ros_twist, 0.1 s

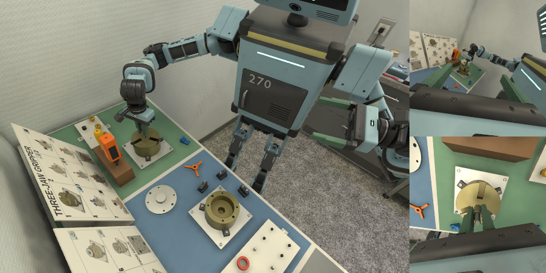R 452 -383 124, 1 0 -100, 14 -99 0, 17. L 340 187 418, 16 -99 -7, -96 -17 23, 110. Base. Camera 854 134 771, -60 -33 -73, -53 84 5

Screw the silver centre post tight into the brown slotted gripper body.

right_twist: {linear: {x: 0.001, y: -0.001, z: -0.006}, angular: {x: 0.00, y: 0.00, z: 0.00}}
right_gripper: {position: 0.000}
left_twist: {linear: {x: 0.000, y: 0.000, z: 0.000}, angular: {x: 0.00, y: 0.00, z: 0.00}}
left_gripper: {position: 0.110}
cmd_vel: {linear: {x: 0.000, y: 0.000}, angular: {z: 0.00}}
